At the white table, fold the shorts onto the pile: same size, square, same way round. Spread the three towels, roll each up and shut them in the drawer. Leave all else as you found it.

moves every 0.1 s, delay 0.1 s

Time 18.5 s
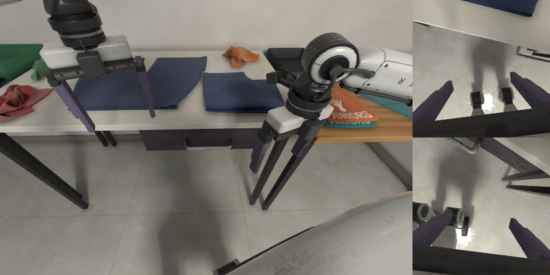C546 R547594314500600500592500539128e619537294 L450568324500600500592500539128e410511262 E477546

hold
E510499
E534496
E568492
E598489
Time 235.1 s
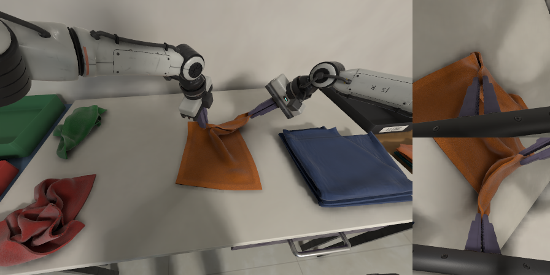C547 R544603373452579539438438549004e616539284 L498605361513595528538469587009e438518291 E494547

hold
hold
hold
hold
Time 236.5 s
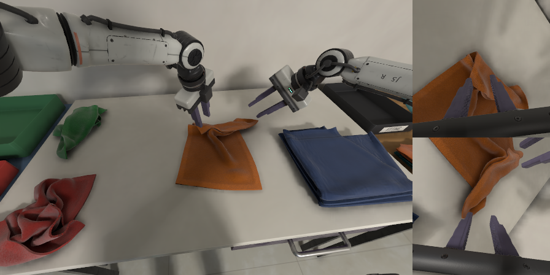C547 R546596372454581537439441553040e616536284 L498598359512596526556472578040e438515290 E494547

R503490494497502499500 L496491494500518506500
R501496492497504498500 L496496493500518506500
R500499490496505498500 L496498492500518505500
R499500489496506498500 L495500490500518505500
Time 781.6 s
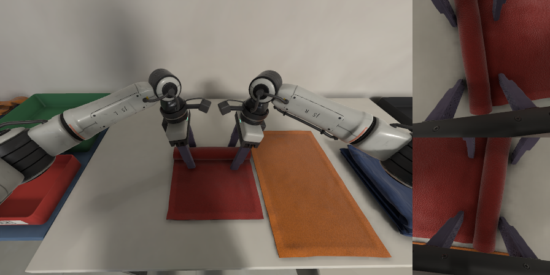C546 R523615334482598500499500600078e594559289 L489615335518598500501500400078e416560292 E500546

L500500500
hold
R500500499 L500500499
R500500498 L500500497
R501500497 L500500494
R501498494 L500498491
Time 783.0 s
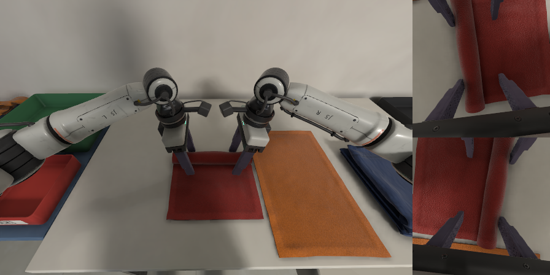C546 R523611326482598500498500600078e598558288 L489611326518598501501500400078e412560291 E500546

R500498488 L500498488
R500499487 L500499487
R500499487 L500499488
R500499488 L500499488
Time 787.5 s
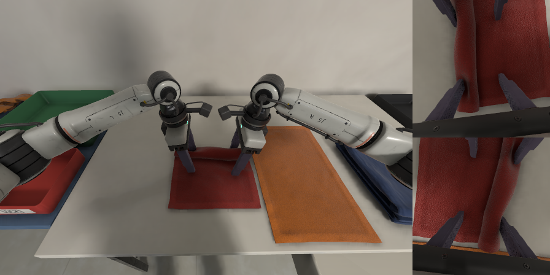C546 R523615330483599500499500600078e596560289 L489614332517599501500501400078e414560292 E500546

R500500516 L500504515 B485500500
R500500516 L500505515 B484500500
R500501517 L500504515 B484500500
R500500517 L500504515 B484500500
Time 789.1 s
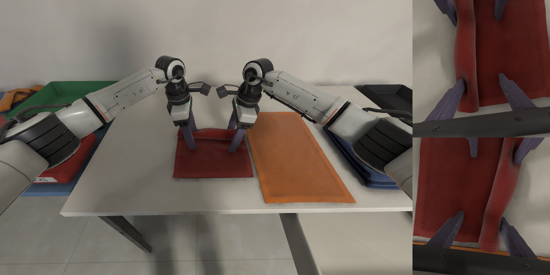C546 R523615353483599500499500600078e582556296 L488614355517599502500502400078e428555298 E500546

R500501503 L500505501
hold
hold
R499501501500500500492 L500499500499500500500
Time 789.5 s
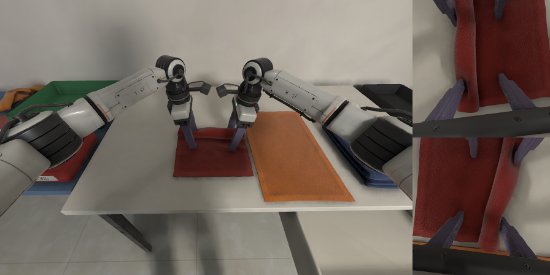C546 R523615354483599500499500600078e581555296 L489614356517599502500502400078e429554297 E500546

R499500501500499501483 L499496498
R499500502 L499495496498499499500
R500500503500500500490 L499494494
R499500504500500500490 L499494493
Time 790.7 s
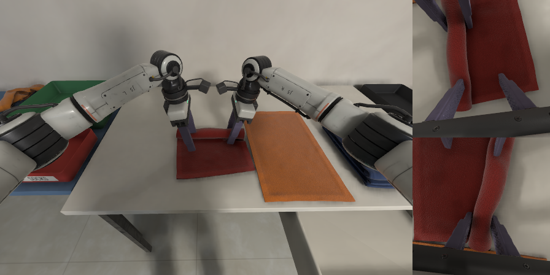C546 R522615358483598500498500600042e577554297 L488609348518598500501500400078e423554296 E500546

L500500491
L500500492
L500500495
L500500498
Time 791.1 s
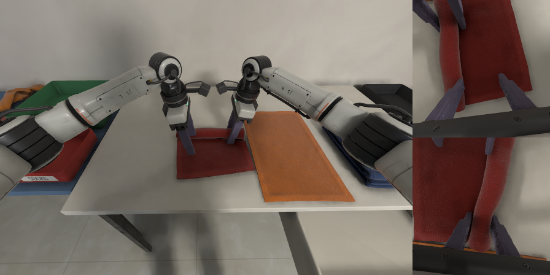C546 R522615358483598500498500600042e577554297 L488609344518598500501500400078e421555295 E500546

hold
hold
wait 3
L501496501
L501492503
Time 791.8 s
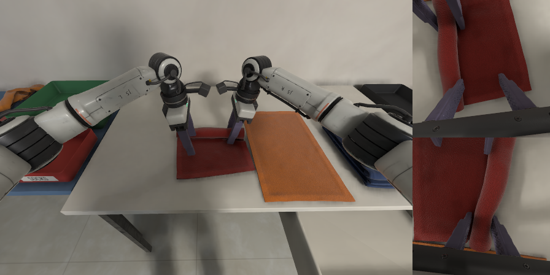C546 R522615358483598500499500600042e577554297 L488609344518598500501500400078e420555295 E500546

L500493508
L500496513
L500498519499500501500
L500499522
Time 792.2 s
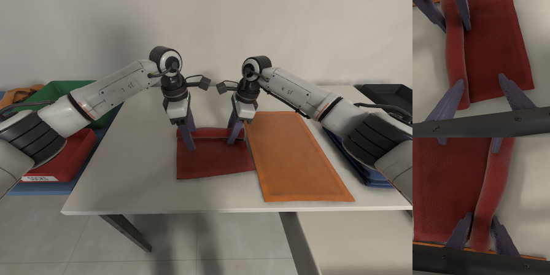C546 R522615358483598500499500600042e577554297 L488606348518598500501500400078e423553296 E500546

L500500523499500500500
L500501523
R500501500502500500500 L500505520498500500500
R500502500504500500507 L500511515497500500500
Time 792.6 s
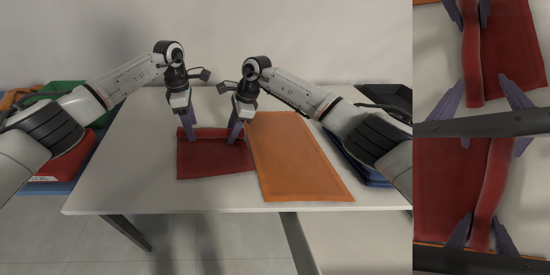C546 R522615358483598501499499600042e578554296 L488607359517598496501496400078e436549299 E500546

R500503500 L500515508498500500500
R500503500502500500514 L499517503499500500500
R500502499 L499516500
R500502497500500500507 L500513499499500501500
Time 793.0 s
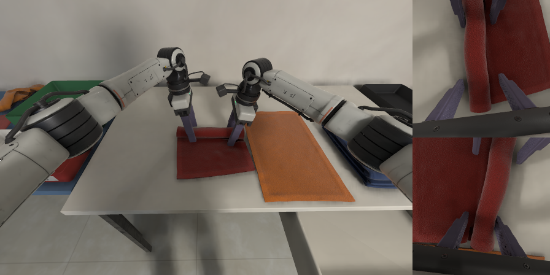C546 R522616358483598504499495600056e580555296 L488613361518598493501493400078e441549299 E500546

R500502496
R500502495499500500504
R500502495 L500500500
R500502495499500500500
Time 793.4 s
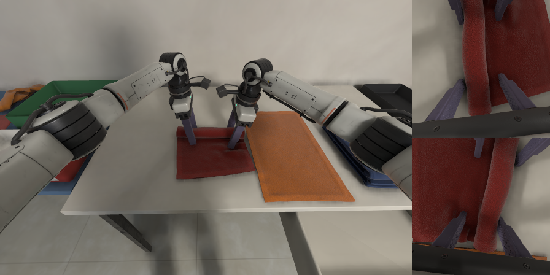C546 R522616356483598504499496600067e581556295 L488615361517598493501493400078e442550299 E500546

R500502496
R500501497499500500507
R500500498496500500500
R500499498493500500504
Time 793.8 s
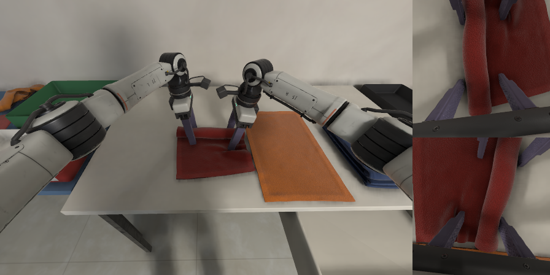C546 R522616355483598502499498600074e581556295 L488615361517598493501493400078e442550299 E500546

R499499498493500500500
R499499496495500500500
hold
R500499499499500500500
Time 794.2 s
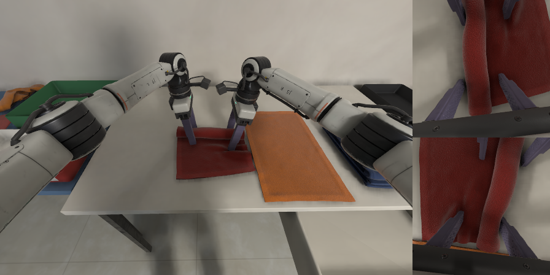C546 R522616354483598493499507600078e576554297 L488616361517598493501493400078e442550299 E500546

hold
hold
hold
R500494502500500500506
R500487503
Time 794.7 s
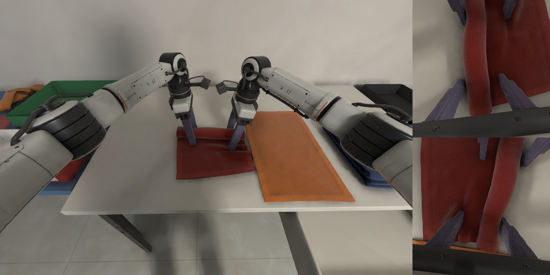C546 R522615354483598493499507600078e576554297 L488615361517598493501493400078e442550299 E500546

R500479501502500500500
R501476496504500500480
R503483491505500500500
R504493485505500500464
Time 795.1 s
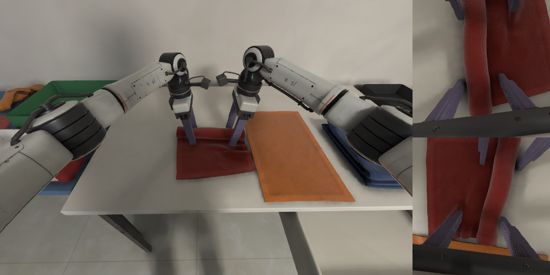C546 R523606353483598497499503600084e581551296 L488615361517598493501493400078e442550299 E500546

R506499477504500500500
R508499471504500500460
R509501470504500500476
R509503472503500500486
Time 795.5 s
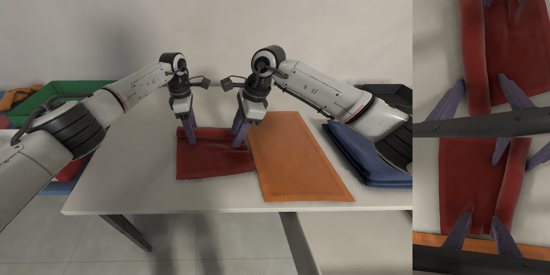C546 R525605345483598503499496600040e591553292 L488616361517598493501493400078e442550299 E500546

R508508473502500500500
R508512475501500500494
R507516481
R505518489500500500500
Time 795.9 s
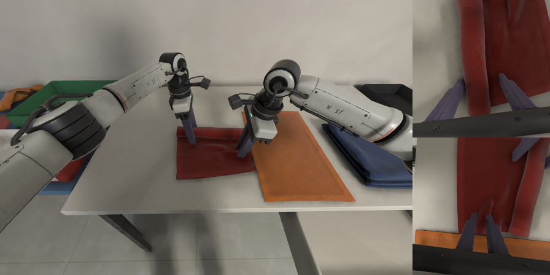C546 R529608333483598508499492600020e601557286 L488615361517598493501493400078e442550299 E500546

R503518495
R502515498
R501509500
hold
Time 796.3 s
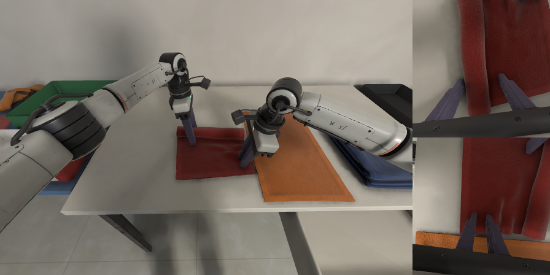C546 R530616330483598508499491600020e604560283 L488615361517598493501493400078e442550299 E500546

R500502498500500500500
R499502495
R498502492
R497502489
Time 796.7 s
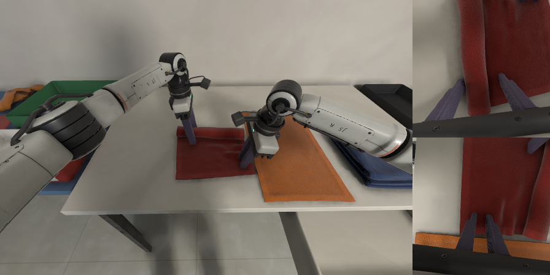C546 R530616329483598509499491600020e604560283 L488616361517598493501493400078e442550299 E500546

R497502488
R497502488
R497502489
R498502491
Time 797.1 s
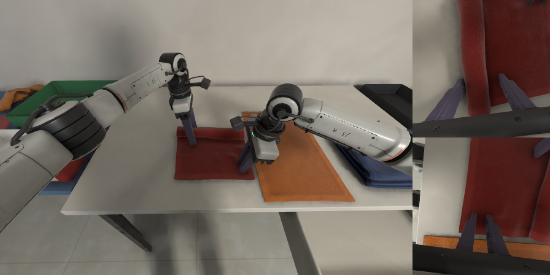C546 R529616325483598509499491600020e605561282 L488616361517598493501493400078e442550299 E500546

R499502494
hold
hold
hold
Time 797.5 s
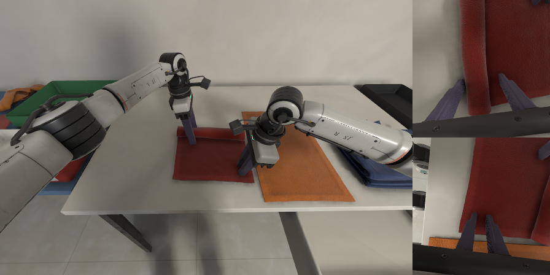C546 R528616323483598509499491600020e605561282 L488616361517598493501493400078e442550299 E500546

R499495500499500500509
R498487502498500500531
R493479509497499500500
R488477516494499500538
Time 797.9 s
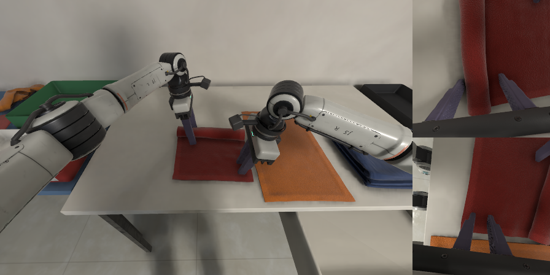C546 R528612323483598507499493600037e605560283 L488615361517598493501493400078e442550299 E500546

R489482521494500500500
R492490524495500500508
R495495528497500500500
R497497531498500500508
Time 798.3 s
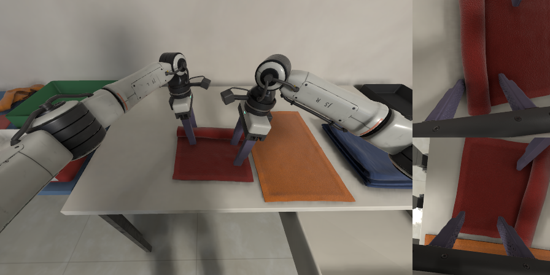C546 R523605334483598498498502600072e593555291 L488615361517598493501493400078e442550299 E500546

R498499532498500500500
R498500533498500500504
R499501532
R499503530499500500500
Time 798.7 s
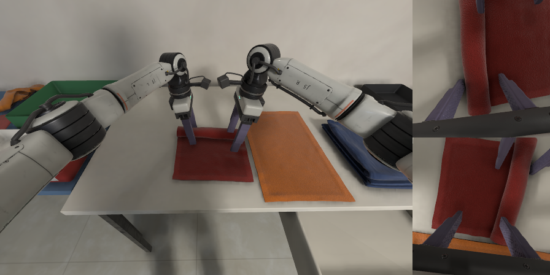C546 R522605348483598494498506600084e582551296 L488615361517598493501493400078e442550299 E500546

R500505524
R500506518500501500500
R500504510
hold
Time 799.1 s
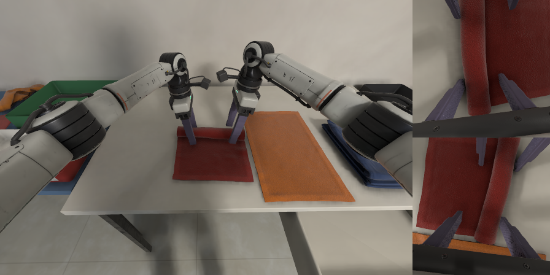C546 R522607356482598492499508600084e575550298 L488615361517598493501493400078e442550299 E500546

hold
hold
R501503503 L500500499501499499506
R501506506 L500500498
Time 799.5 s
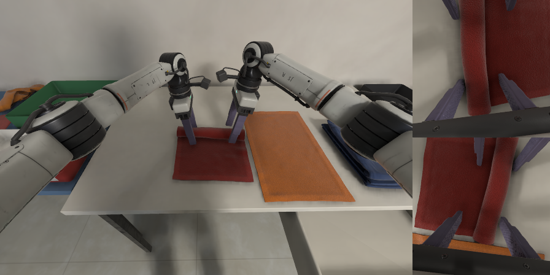C546 R522607356483598493499507600084e574549298 L488615361517598493501493400078e442550299 E500546

R500508506
R500510504
R501512501
R500513500
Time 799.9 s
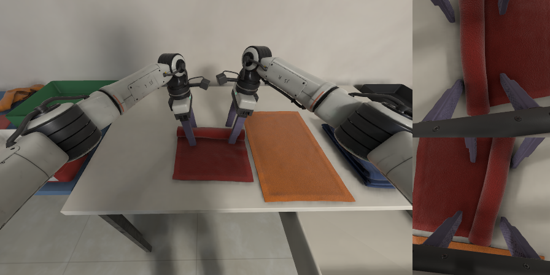C546 R522611358483598493499507600084e572550298 L488616360518598494502494400084e440551299 E500546

R500511499
R500508498
R500504496 L500500497
R500501494 L500499494
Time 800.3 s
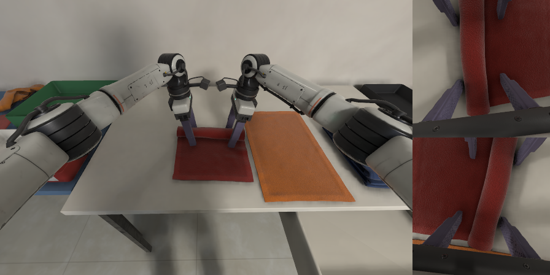C546 R522615358483598493499507600084e572552298 L488615360518598494502494400084e440551299 E500546

R500497492 L499497491
R500495490 L500495490
R500493490 L500493490
R500492490 L500492490
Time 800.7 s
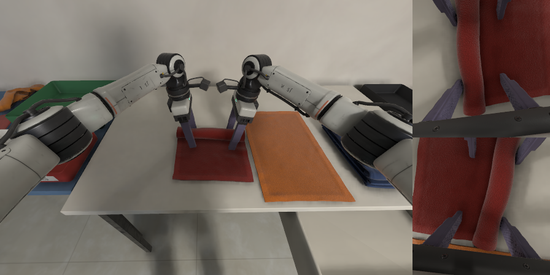C546 R522614353483598493499507600084e577553297 L488613356518598494502494400084e434552298 E500546

R501492490 L499492490
R500492490 L500493490
R500493490 L500494490
R500494490 L500494489
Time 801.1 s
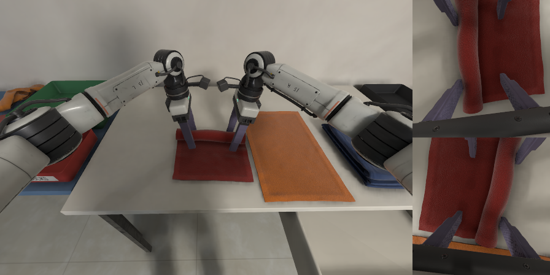C546 R523611350483598493499507600084e580553296 L488610352518598494502494400084e430553298 E500546

R500495489 L500495489
R500497488 L500497489
R500498488 L500498488
R501499488 L500499488
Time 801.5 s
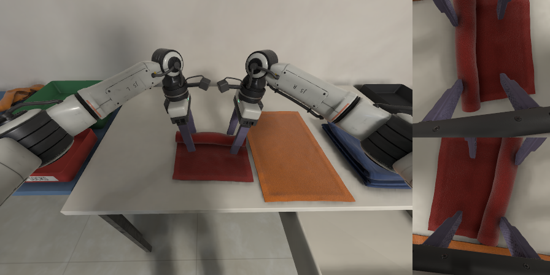C546 R523609345483598493499507600084e584554295 L488609347518598494502494400084e426553297 E500546

R500499489 L501499488
R500500489 L500499488
R500500489 L500499488
R500499489 L500500487
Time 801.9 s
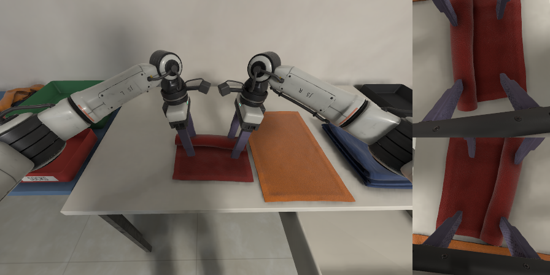C546 R523608339483598493499507600084e588555293 L488608341518598494502494400084e421555295 E500546

R500499490 L500500487
R500500491 L501500488
R500500493 L500500491
R500500495 L500500494
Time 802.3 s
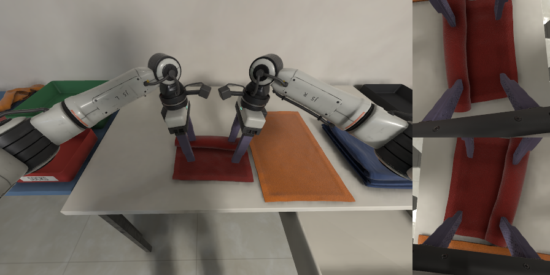C546 R523608336483598493499507600084e590555292 L489608337518598494502494400084e419556295 E500546

R500500497 L500500496
hold
L500500500
hold
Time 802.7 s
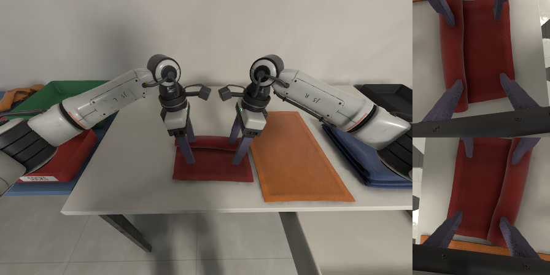C546 R523608335483598493499507600084e591556292 L488608335518598494502494400084e418556294 E500546

R500500500500500500504 L500499501500500500504
L500495502
L501492504500500499500
L505493509500500498500
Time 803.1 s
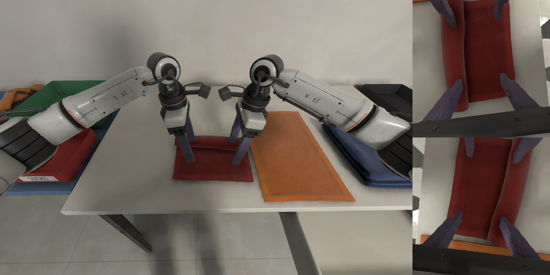C546 R523608335483598493499507600084e591556292 L488607336518598494502493400084e418556294 E500546

L510496516500500497500
L512498520499500496500
L511500521499500497500
L507505519500500498500
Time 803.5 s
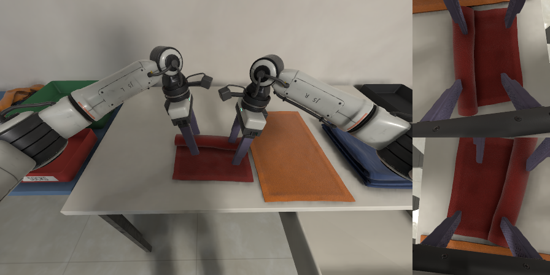C546 R523608335483598493499507600088e591556292 L492605343523597492501492400088e423554296 E500546

L503511515501500498500
L501517508
R500499500 L500520502
R500496501 L500517500
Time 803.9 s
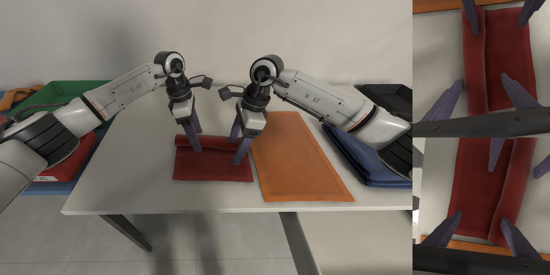C546 R523608335483598493499507600088e591556292 L494612348525597493501492400088e428556297 E500546

R499492503 L500513499
R497493508500500501500 L500506497
R494496514500500502500 L500501495
R490498518500500503500 L500497495
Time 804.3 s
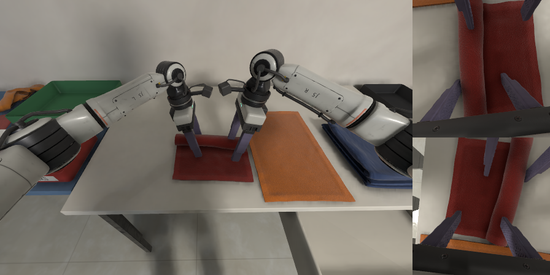C546 R522606337482598493499507600088e590554293 L494615347525597493501493400088e428557296 E500546

R489499520500500503500 L500496495
R490500520500500503500 L500495495
R493501519500500503500 L500495495
R496506516
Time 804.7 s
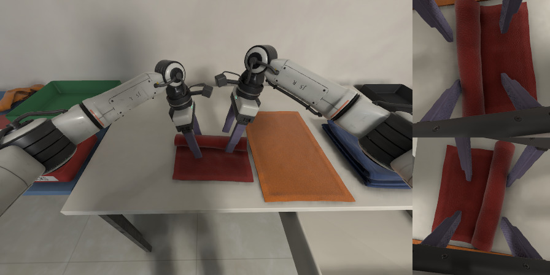C546 R518605346477597492498508600088e583553295 L494613345525597493501493400088e426557296 E500546

R499513512
R500518506
R500519501
R500516499
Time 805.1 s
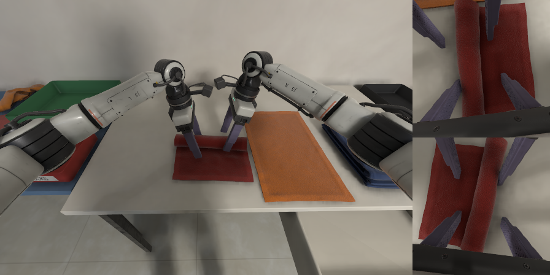C546 R517611350476597492498508600088e579554296 L494613344525597493501493400088e425557296 E500546

R500512499
hold
R500501500
hold
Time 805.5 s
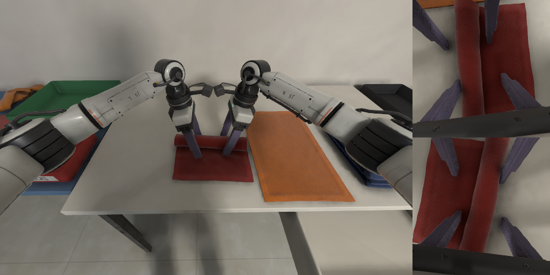C546 R517615349476597492498507600088e579556296 L494613344525597493501493400088e425557296 E500546

hold
R501500497
R501500493500501500500
R500500490
R499500489
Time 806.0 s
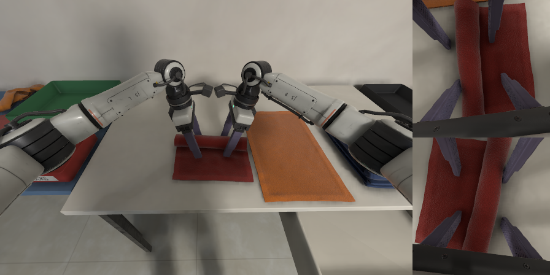C546 R517615348476597493499507600088e581557295 L494613344525597493501493400088e425557296 E500546

R500499489
R500497489 L500500499
R500495490 L500499497
R501493491 L499497494
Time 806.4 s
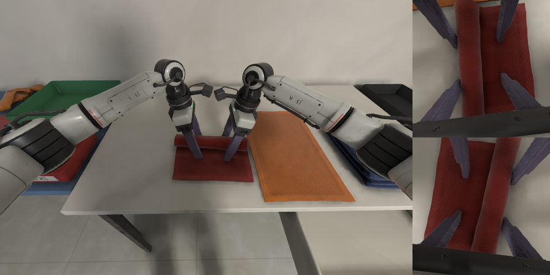C546 R517614343476597493499507600088e584558294 L494613344525597493501493400088e425557296 E500546

R500492491 L499496492
R500492491 L500495490500500501500
R500492491500500500500 L500494489
R500492491 L500493490
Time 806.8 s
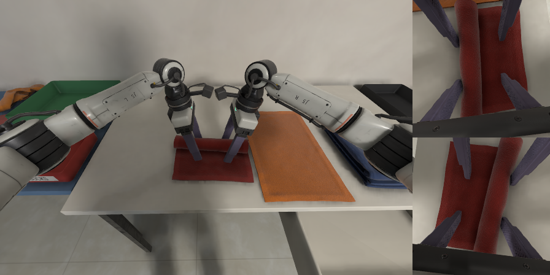C546 R517611339476597493499507600088e587558293 L494611340524597493501493400088e423557295 E500546

R500493491 L500493490
R500494490 L500494490
R500496489 L500495489500500500500
R500497489 L500497488
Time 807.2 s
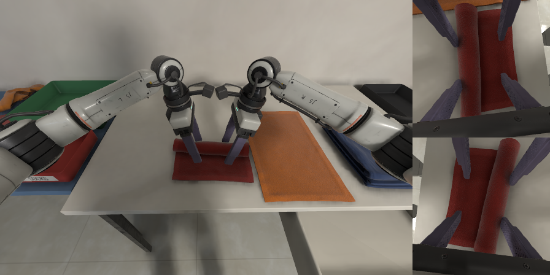C546 R517608334476597493499507600088e590557292 L494608335524597494501493400088e420557294 E500546

R500498489 L500498488
R501499488 L500499488
R500499488 L500499488
R500499488 L500499488
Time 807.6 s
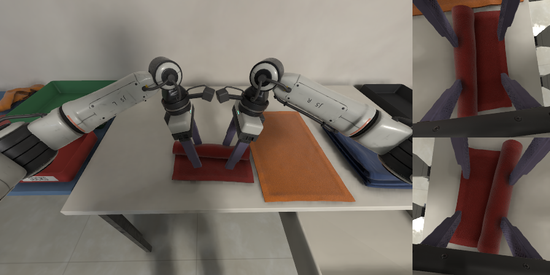C546 R517607330476597493499507600088e592557291 L494607331524597494501493400088e418558294 E500546

R500499488 L500499488
R500500488 L501499488
R500500488 L501499488
R500499489 L500500488
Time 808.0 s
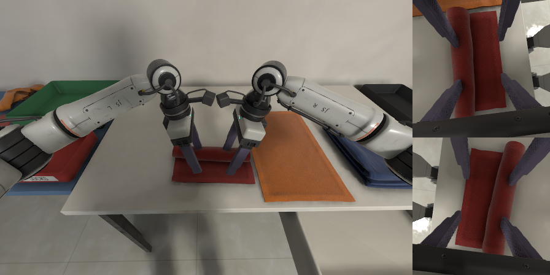C546 R517607324476597493499507600088e595558289 L494607325524597494501493400088e415559292 E500546

R500499491 L499500490
R500500494 L500500493e498504498
R500500497 Le501504499
R500500499 L501500499
